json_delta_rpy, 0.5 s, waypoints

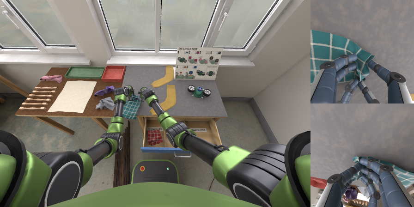R 679 134 788, 18 37 -91, -98 -6 -21, 0, tips 0 -8 145, 12 4 146, -12 3 147. L 696 205 788, 19 -10 -98, 97 -15 21, 23, tips 0 20 144, 12 -20 145, -12 -20 146. Base. Head 0 57. Camera 105 1 1601, 54 0 -84, 0 -100 0

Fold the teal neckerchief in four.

{"right": {"position": {"x": 0.0, "y": 0.0, "z": -0.1}, "rotation": {"roll": 0.0, "pitch": -0.1, "yaw": 0.0}, "thumb": {"thumb_x": 0.0, "thumb_y": 11.1, "thumb_z": -4.6}, "index": {"index_x": 0.0, "index_y": -9.2, "index_z": -4.3}, "middle": {"middle_x": 0.0, "middle_y": -9.6, "middle_z": -4.6}}, "left": {"position": {"x": 2.3, "y": -0.4, "z": -0.2}, "thumb": {"thumb_x": 0.0, "thumb_y": 0.3, "thumb_z": 0.8}, "index": {"index_x": 0.0, "index_y": 0.3, "index_z": 0.9}, "middle": {"middle_x": 0.0, "middle_y": 0.3, "middle_z": 0.9}}, "base": {"forward": 0.0, "left": 0.2, "turn_left": 0.0}}
